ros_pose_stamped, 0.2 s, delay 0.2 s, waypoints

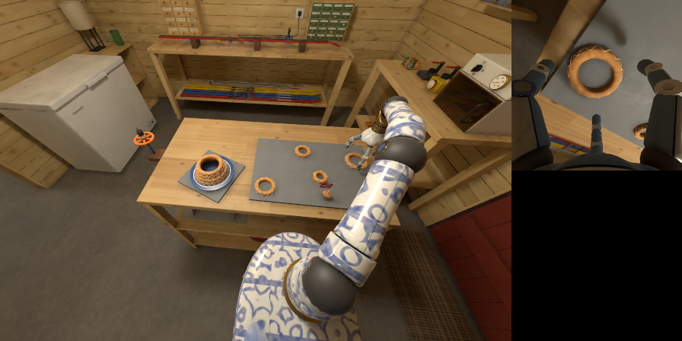R 613 -286 925, -1 1 -100, -20 98 1, 130, tips 0 -74 147, 63 36 147, -63 36 147. Base. Head 6 53. Camera 14 158 1528, 60 6 -80, 10 -100 0
pose: {position: {x: 0.6131, y: -0.2859, z: 0.9252}, orientation: {x: 0.103, y: -0.995, z: -0.003, w: 0.004}}
gripper: {position: 0.1298}
thumb: {thumb_x: 0.0000, thumb_y: -0.0735, thumb_z: 0.1469}
index: {index_x: 0.0629, index_y: 0.0358, index_z: 0.1472}
middle: {middle_x: -0.0633, middle_y: 0.0360, middle_z: 0.1470}
base: {forward: 0.0000, left: 0.0000, turn_left: 0.000}
head: {pan: 0.098, tilt: 0.921}

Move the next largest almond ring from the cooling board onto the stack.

pose: {position: {x: 0.6140, y: -0.2904, z: 0.9224}, orientation: {x: 0.096, y: -0.995, z: -0.001, w: 0.003}}
gripper: {position: 0.1288}
thumb: {thumb_x: 0.0000, thumb_y: -0.0734, thumb_z: 0.1470}
index: {index_x: 0.0622, index_y: 0.0349, index_z: 0.1471}
middle: {middle_x: -0.0633, middle_y: 0.0362, middle_z: 0.1470}
base: {forward: 0.0000, left: 0.0002, turn_left: 0.000}
head: {pan: 0.096, tilt: 0.921}
